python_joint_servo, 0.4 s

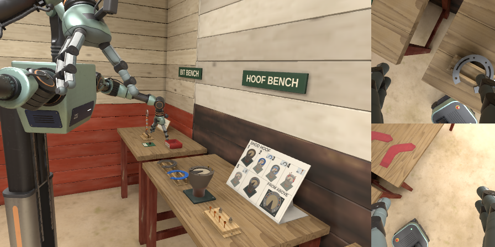R joints 42 100 113 -92 112 -46, 371 -541 635, 33 -34 -88, -54 -83 12, 126, tips 0 -75 146, 12 74 147, -12 74 147. L joints -15 80 83 68 -72 134, 383 679 210, 0 24 -97, 74 -66 -16, 126, tips 0 75 145, 12 -74 147, -12 -74 147. Torso joints 840. Base. Camera 504 -986 675, 3 97 -22, 100 -2 4
right.servo_j([0.732, 1.748, 1.964, -1.610, 1.962, -0.797])
right.gripper.move(0.126)
right.move_thumb(0.000, -0.075, 0.146)
right.move_index(0.012, 0.074, 0.147)
right.move_middle(-0.012, 0.074, 0.147)
left.servo_j([-0.265, 1.404, 1.446, 1.186, -1.261, 2.347])
left.gripper.move(0.126)
left.move_thumb(0.000, 0.075, 0.145)
left.move_index(0.012, -0.074, 0.147)
left.move_middle(-0.012, -0.074, 0.147)
torso.move(0.840)
base.move(0.000, 0.000, 0.000)

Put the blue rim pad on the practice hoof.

right.servo_j([0.728, 1.753, 1.962, -1.608, 1.957, -0.798])
left.servo_j([-0.058, 1.109, 1.426, 0.954, -1.431, 2.214])
